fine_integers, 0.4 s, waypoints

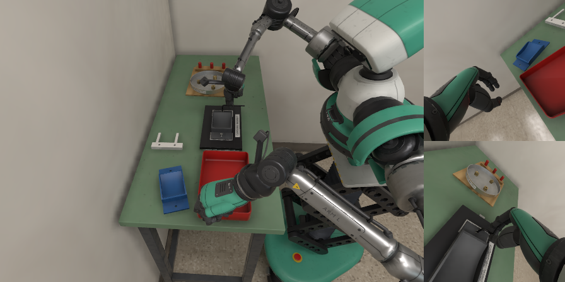R 442 -214 76, -3 -4 -100, 0 -100 4, 0, tips 15 39 124, 24 54 125, 6 54 126, -10 43 56, -22 41 51. L 464 332 169, 0 1 -100, -100 1 0, 21, tips 15 -29 124, 24 -65 125, 6 -64 125, -10 -40 66, -22 -39 60. Base. Camera 448 622 695, 6 -70 -71, -100 -7 -2
44244,-21410,7592,30963,-86,-461,0,1468,3872,12441,2421,5359,12506,575,5371,12559,-1029,4305,5579,-2210,4139,5082,46382,33201,16875,-22102,22283,73,2094,1512,-2862,12431,2382,-6461,12519,583,-6450,12542,-965,-3973,6594,-2170,-3870,5993,0,0,0

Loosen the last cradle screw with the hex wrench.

44108,-21537,7447,30962,-76,-453,0,1768,5472,11841,2121,4559,12206,564,4594,12148,-1041,4324,5558,-2173,4139,5081,46404,33197,16857,-22104,22286,75,2078,1526,-2873,12432,2380,-6385,12521,585,-6473,12545,-970,-3977,6580,-2157,-3869,5985,9,1,1
